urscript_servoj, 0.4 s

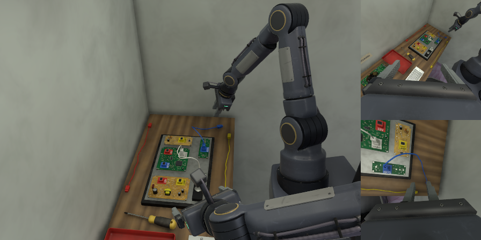R joints 72 12 9 116 -26 12 139, 256 -585 944, 24 -32 -92, -6 -95 31, 29. L joints -9 11 -5 107 38 57 93, 429 62 1166, 14 -78 -61, -96 -27 13, 110. Torso joints 565. Base. Camera 496 543 1778, -6 -79 -61, -99 12 -5
servoj([1.2500, 0.2100, 0.1625, 2.0274, -0.4605, 0.2113, 2.4320]) # right
rq_move(188) # right
servoj([-0.1655, 0.1840, -0.0810, 1.8668, 0.6700, 0.9931, 1.6171]) # left
rq_move(0) # left
set_torso([0.565])
set_base([0.000, 0.000, 0.0000])

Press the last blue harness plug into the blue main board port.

servoj([1.2008, 0.3785, 0.1211, 1.7039, -0.6097, 0.5999, 2.4231]) # right
servoj([-0.1658, 0.1843, -0.0809, 1.8660, 0.6695, 0.9937, 1.6181]) # left
